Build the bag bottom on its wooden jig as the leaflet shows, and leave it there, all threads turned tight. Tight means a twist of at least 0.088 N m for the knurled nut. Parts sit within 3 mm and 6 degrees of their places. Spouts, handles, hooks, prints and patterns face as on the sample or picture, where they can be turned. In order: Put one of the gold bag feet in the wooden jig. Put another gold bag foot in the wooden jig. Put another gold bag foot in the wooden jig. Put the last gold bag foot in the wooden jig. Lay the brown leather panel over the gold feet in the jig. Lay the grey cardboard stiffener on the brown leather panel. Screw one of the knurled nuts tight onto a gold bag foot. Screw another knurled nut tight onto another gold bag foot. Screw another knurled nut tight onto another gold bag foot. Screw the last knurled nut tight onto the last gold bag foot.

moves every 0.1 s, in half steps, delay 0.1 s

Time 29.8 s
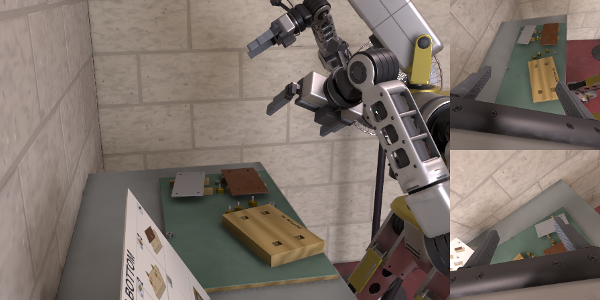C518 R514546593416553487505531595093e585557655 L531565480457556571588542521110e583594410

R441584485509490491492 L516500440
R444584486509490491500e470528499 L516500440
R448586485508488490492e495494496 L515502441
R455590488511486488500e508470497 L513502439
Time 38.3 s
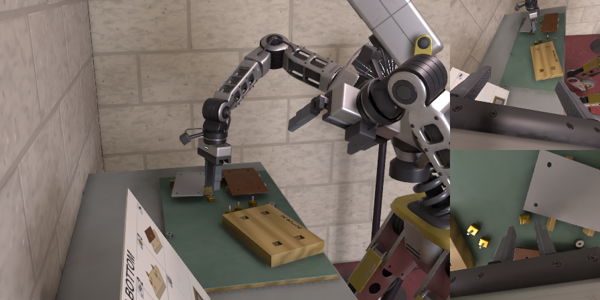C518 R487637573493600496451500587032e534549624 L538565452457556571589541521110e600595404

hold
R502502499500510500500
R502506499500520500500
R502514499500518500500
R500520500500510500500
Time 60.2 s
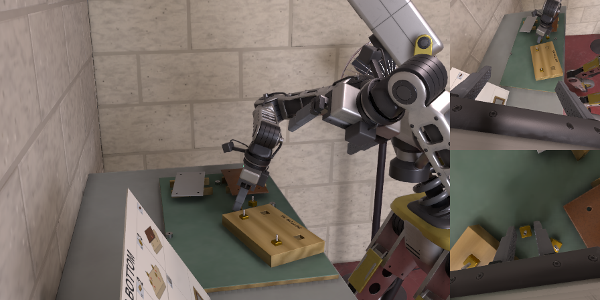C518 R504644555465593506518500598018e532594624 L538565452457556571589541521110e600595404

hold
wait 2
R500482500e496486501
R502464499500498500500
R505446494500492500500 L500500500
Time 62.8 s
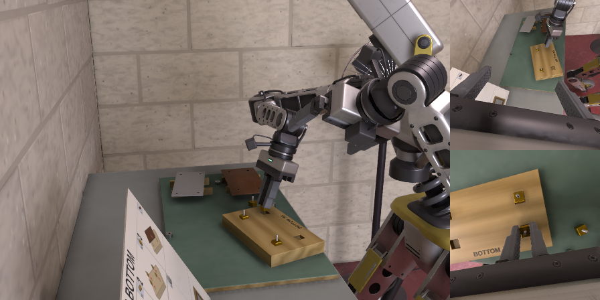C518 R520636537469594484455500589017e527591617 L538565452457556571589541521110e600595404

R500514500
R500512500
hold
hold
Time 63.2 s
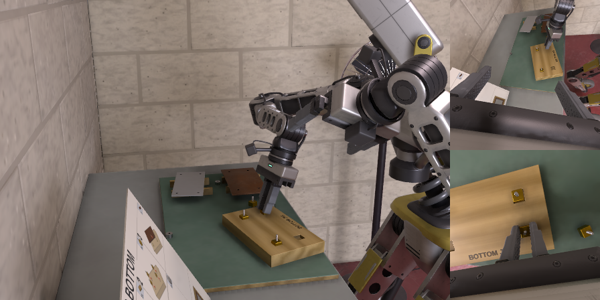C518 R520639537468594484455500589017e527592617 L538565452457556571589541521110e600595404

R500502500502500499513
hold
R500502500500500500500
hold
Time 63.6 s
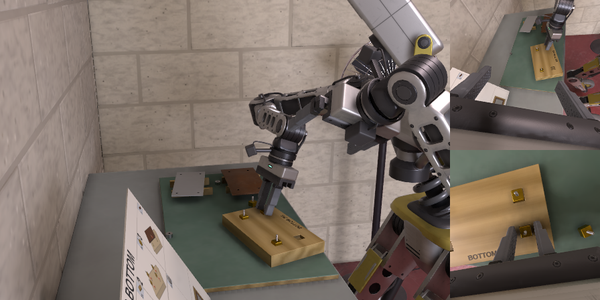C518 R520639537469594484455500589030e527593617 L538565452457556571589541521110e600595404

R500498500
R500484500
R498468504
R493458522500494500500
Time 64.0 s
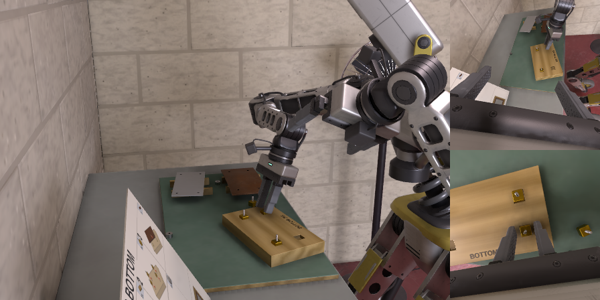C518 R520637537469594484455500589030e527592617 L538565452457556571589541521110e600595404

R489458547500486500500
R482472571500478500500
R477494589500474500500
R477510592500474500500
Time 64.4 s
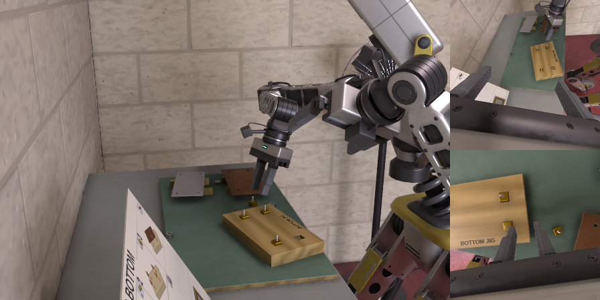C518 R517630549471594481444500583030e533586629 L538565452457556571589541521110e600595404

R480518580500476500500
R487526548500486500500
R495528518500494500500
R500520503
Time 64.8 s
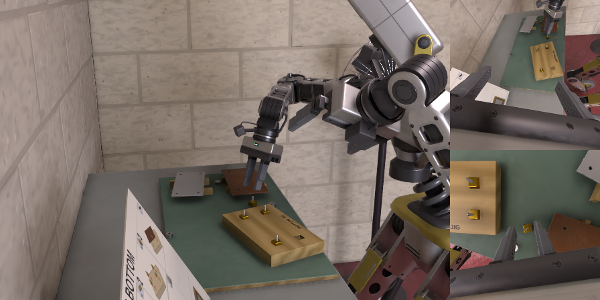C518 R514634563474594476434500575030e550582645 L538565452457556571589541521110e600595404

hold
hold
hold
R500512500
R500524500
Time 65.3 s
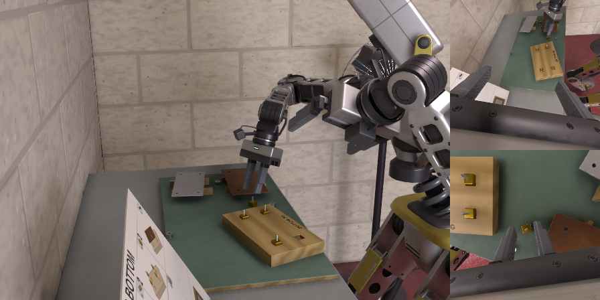C518 R514636563474594476433500574030e551583645 L538565452457556571589541521110e600595404

R500528500
R500528500500498500500
R500524500
R502518499
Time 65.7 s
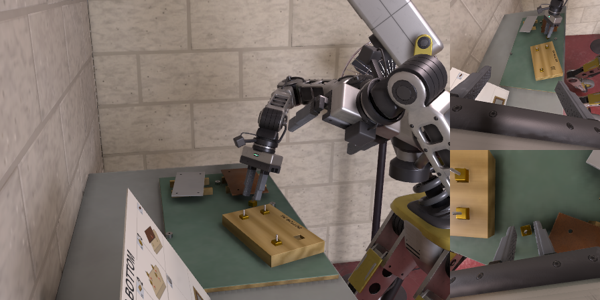C518 R514642563474594476433500574030e551585645 L538565452457556571589541521110e600595404

R502510499
R500504500
hold
R500500500500500500470
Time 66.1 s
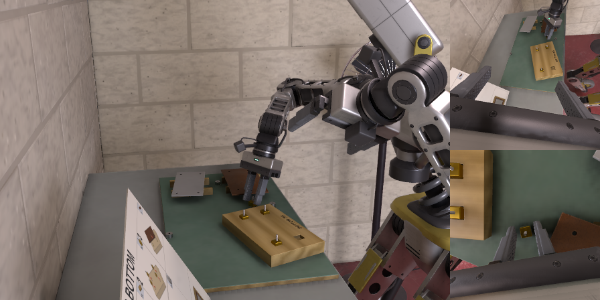C518 R514644563474594476432500574030e551585644 L538565452457556571589541521110e600595404

hold
hold
hold
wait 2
R500484500
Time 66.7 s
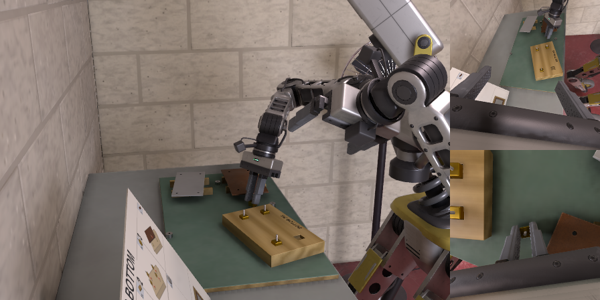C518 R514644563474594476432500574017e551585644 L538565452457556571589541521110e600595404

R500466500
R502442496500502500500
R505426487e483478490
R516436457500506500500e454488466
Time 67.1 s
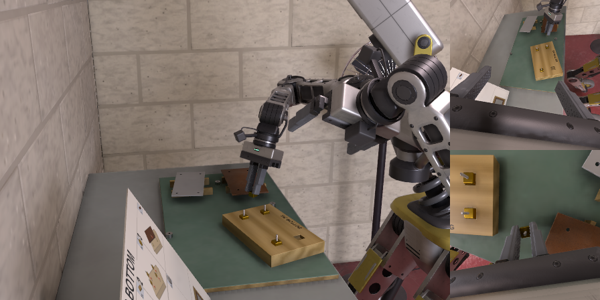C518 R514635563474594476433500574017e551584645 L538565452457556571589541521110e600595404

R530462428500510500500e428506443
R534484413500512500500e414516416
R535496407500512500500e414520402
R536502406500512500500e421518384
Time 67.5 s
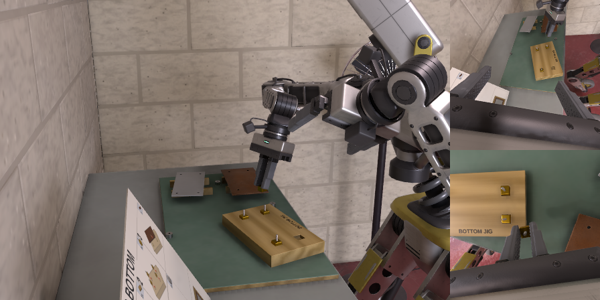C518 R520627547472594478439500579017e537584633 L538565452457556571589541521110e600595404

R536502406500512500500
R538502405499512498500
R539502406499512498500
R539502406500512500500
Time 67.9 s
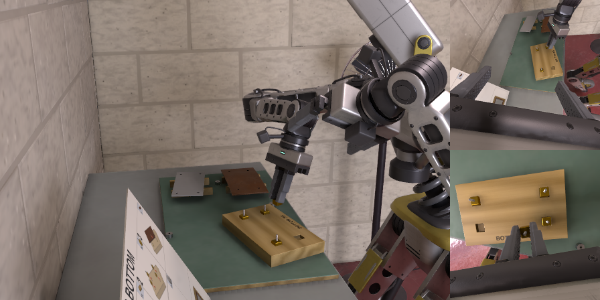C518 R528628526471594481446500584017e521587607 L538565452457556571589541521110e600595404

R538502407498512501500e486500376
R535508417498510501500e494482391
R528516432499508498500e502484416
R516526460499504498500e503498456
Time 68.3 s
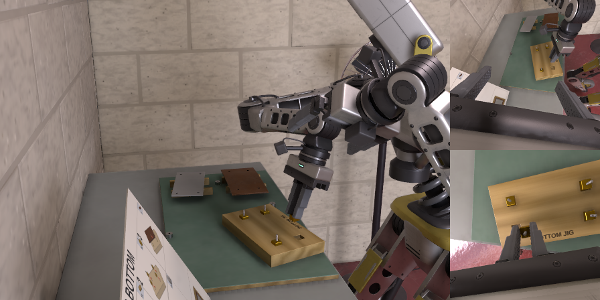C518 R536629507469594484454500589017e517587580 L538565452457556571589541521110e600595404

R505528487e504512488
R502518499
hold
hold
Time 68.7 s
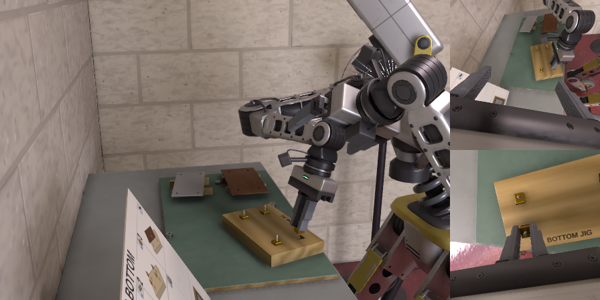C518 R537634503469594484455500589017e518588574 L538565452457556571589541521110e600595404

hold
R498510501
R500518500
R500518500
R500514500
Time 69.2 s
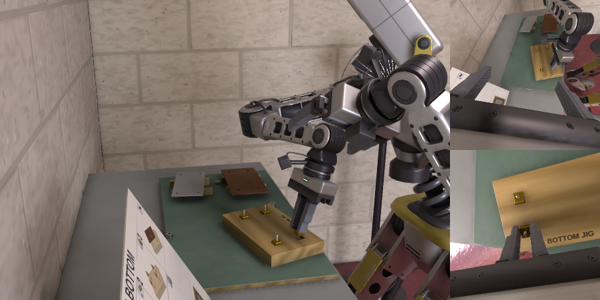C518 R537636503469594484455500589017e518589575 L538565452457556571589541521110e600595404

R500512500
R500512500
hold
R500502500
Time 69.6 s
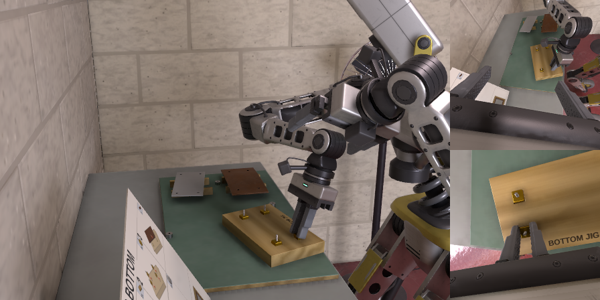C518 R537639503469594484455500589017e518591575 L538565452457556571589541521110e600595404

hold
hold
R500502500500500500513 L498506514501496494500
R500498500 L493514532505494489500
R500484500 L486524554507488483500
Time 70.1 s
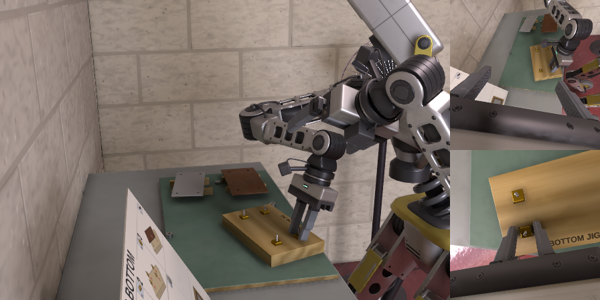C518 R537639503469594484455500589030e518591575 L537566454457557571589539523110e600595404

R498464501 L485532572509484474500
R498438511499500498500 L484534582509482471500
R493422525497502495508 L483534583509482471500
R485432552491502491500 L483536583509482471500
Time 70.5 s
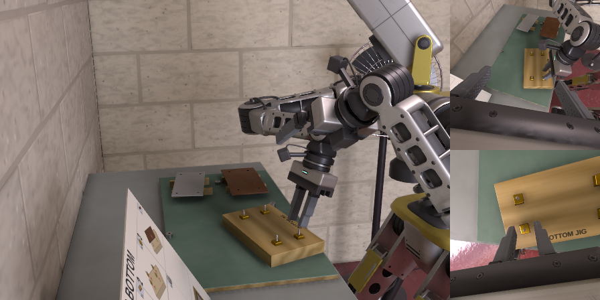C518 R537629505470594483455501589038e517587575 L534573470460560569591520535110e595596406

R479452578488502489508 L483536583511482470500
R475474593484504487500 L482534586511480470500
R474492599482504485507 L482534586509480471500
R473502600482502485500 L483536583509482471500e440514537
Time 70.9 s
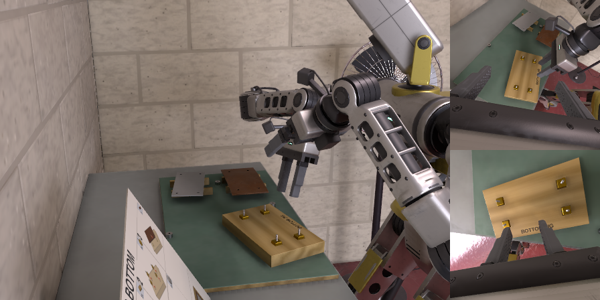C518 R533620520476594475457513590046e518584598 L531580486464563569588499547110e585597410

R473502600482502485508 L484536582511482470500e441516544
R473500600484504484500 L483536583511482470500
R472500603484504484508 L483534583509480471500
R471500601482504485500 L483534583509480471500
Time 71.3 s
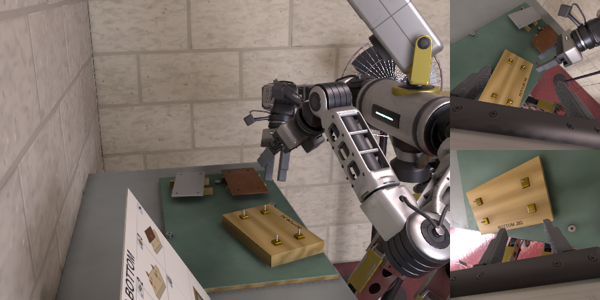C518 R527620544487591461462532587069e536586632 L527589507470566569576474559110e571599420

R471500601482504485507 L483534583509482471500
R472500603484504484500 L484536585511482470500
R472500603484504487508 L483536583512480472500
R471498601484502487500 L483534583510480473500
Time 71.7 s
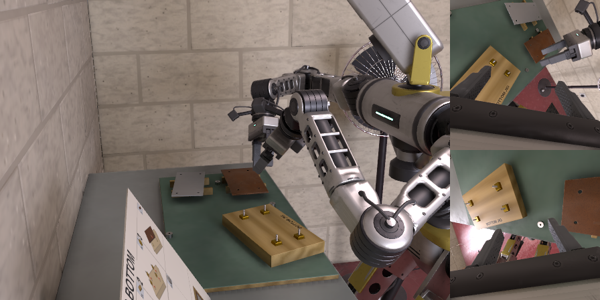C518 R521620567496586450469547583084e563577652 L523597526475567569559454566110e561602432

R473498600482502485508 L483534583509482471500
R473500600482502485500 L483534583511482470500
R474500602484502484507 L484534585511480470500
R473498600484502484500 L484534585509480471500
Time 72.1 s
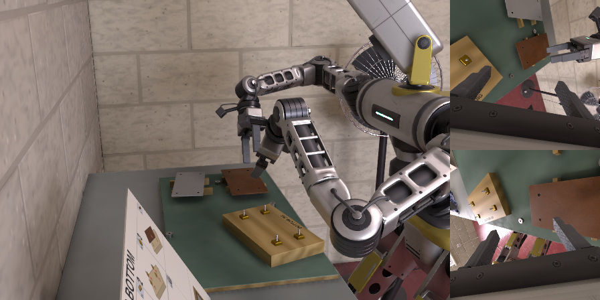C518 R515620589503579438477561576099e577570655 L520605544480567571537438569110e554606447

R473498600482502485508 L483534583509482471500
R473498600482502485500 L483534583509482471500
R472502596484502487503 L483534583510482473500
R479520574488502489500 L483534583510480473500
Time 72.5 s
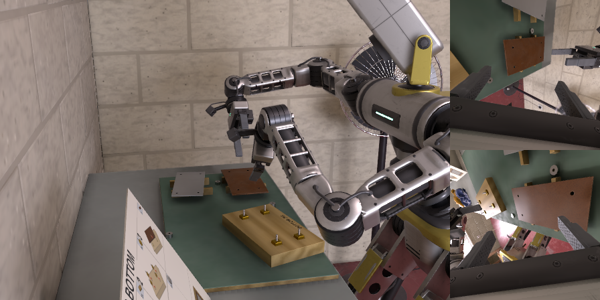C518 R509619612510568428486573567110e575571655 L516612563485567573512428568110e551609463

R486540546494502492500 L482538579510482473500
R493546522 L489546557508488480500e512522552
R499540506 L493552532505492489500
R500522500500500500500 L496546512502496496500
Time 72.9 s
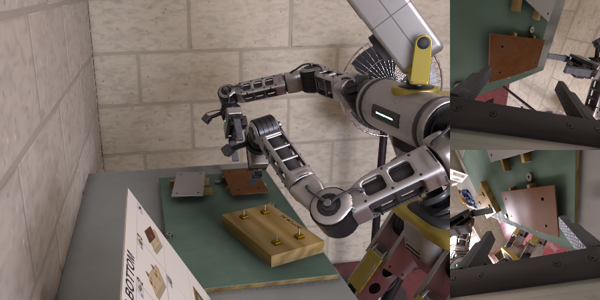C518 R506627621513564425490576564110e570575654 L513622578488565575491424564110e552613477

L498538501
L499522498
hold
hold
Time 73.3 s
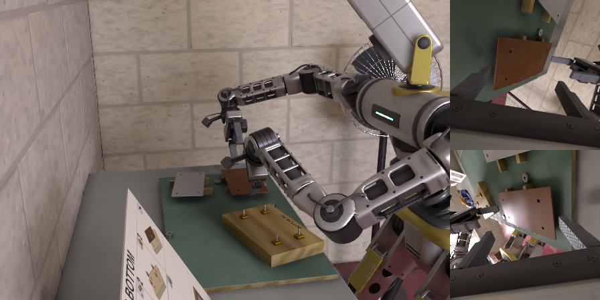C518 R506628621513564424490577563110e569576654 L513629579488564576490423563110e554616478

R501512492 L499512506
R503524483 L499524513
R503528483 L499528516
R503524483 L497522517
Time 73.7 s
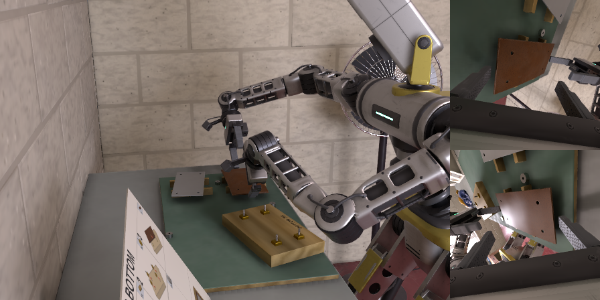C518 R507632619513564425490577564110e569576654 L513632581488564576490423563110e555617479

R503514480 L497514520
R505504479 L496504522
R502498486 L498498514
R500494497 L498494504
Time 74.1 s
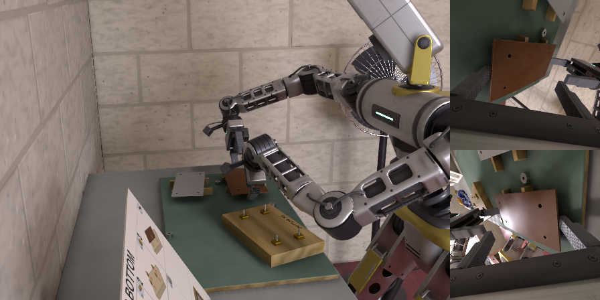C518 R508634614513564425490577564110e569576654 L512634585488564576490423563110e555617483

R500488500 L499488498
R500482500 L502482499
R500476500 L500474500
R500470500 L500468500
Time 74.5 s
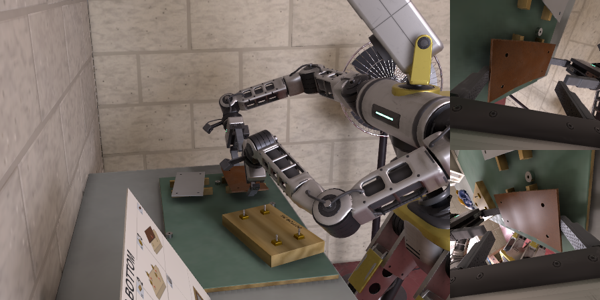C518 R508631614513564425490577564110e570576654 L512631585488564576490423564110e554616484

R500464500 L500466500
R500462497 L500464497
R502460482500498500500 L505460482500498500500
R504462461500496500500 L508460463500496500500
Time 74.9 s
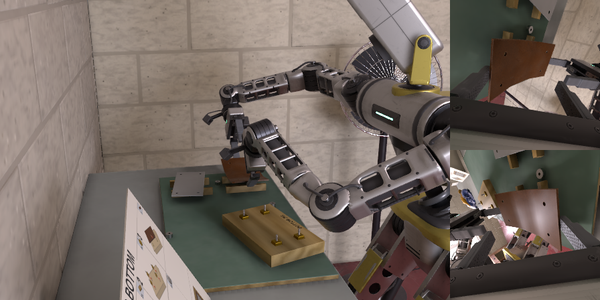C518 R508623614513565425490576564110e571574654 L513624585488564576490423564110e552613484

R507474437500494500500 L512476438500492500500
R510492420500492500500 L518492421500492500500
R511500411500490500500 L519500413502492499500
R512500409497490500500 L521502412502490499500
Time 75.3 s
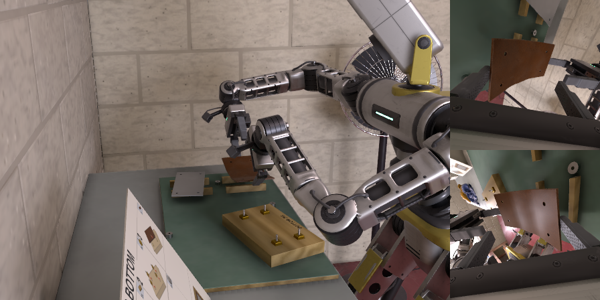C518 R509619601516565426487576564110e571574654 L515619572484564575487423563110e553614473

R510500410497490500500 L519502413500490500500
R510500410500490500500e465516488 L519502413500492500500
R510500410500490500500e461514483 L519502413499492498500e538518432
R510498410500492500500 L519502413499490498500
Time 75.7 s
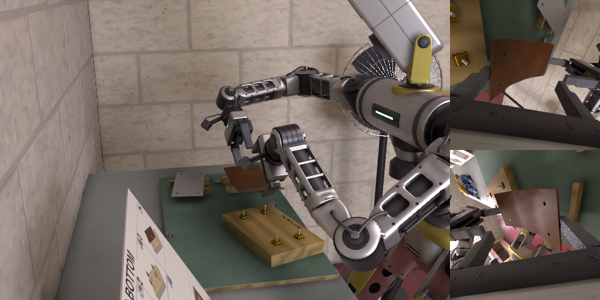C518 R511619579523564427482577562110e564578652 L520619551478564574482423561110e559619456

R511500411500492500500 L521502415500490500500
R511500411500490500500 L521500415500492500500
R510500410500490500500 L519500413500492500500
R510500410498492501500 L518502414500490500500
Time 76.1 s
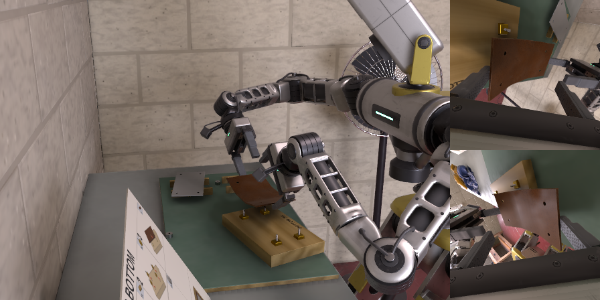C518 R513619559528565429477576561110e554582647 L524619531472564572477423560110e568621441

R513500410498492501500 L519502413500490500500
R511500411500490500500 L519500416500492500500
R509502415500490500500 L517504420500492500500
R509506425500494500500 L515508428499492498500
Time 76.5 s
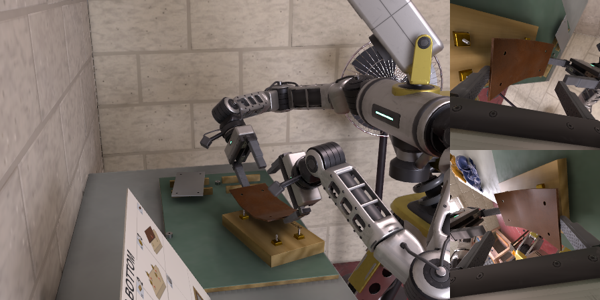C518 R515619539533565431473576559110e541587637 L528619513467564569473423558110e582620426

R507516454500496500500 L511516456
R502522482 L503522483
R499516498 L500518497
R500506500 L500506500
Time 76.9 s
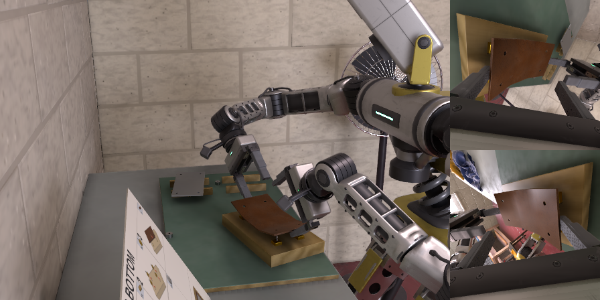C518 R516623531535565432471576558110e535591629 L530623504466564568471424558110e592618419

hold
hold
hold
R501502502 L501504502500498500500
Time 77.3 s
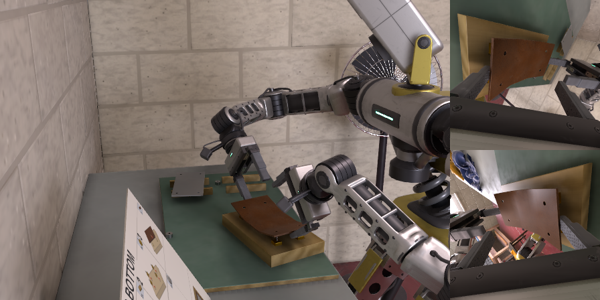C518 R516623530535565432471576558110e535591629 L530623504466565568471424558110e593618419

R500506503 L501508502
R500512503500498500500 L501510502
R500514500 L500512500
R502514499 L500514500
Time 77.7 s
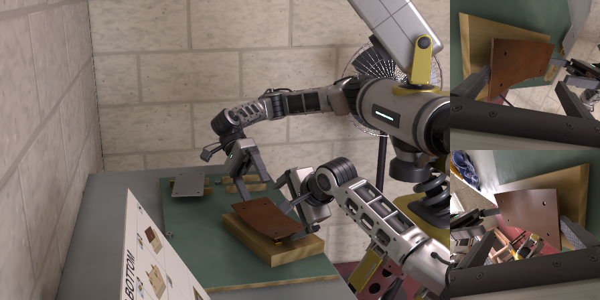C518 R516625531535565432471576558110e535592629 L530624505465565568471424558110e593619419

R500514500 L500516500
hold
hold
R500500500
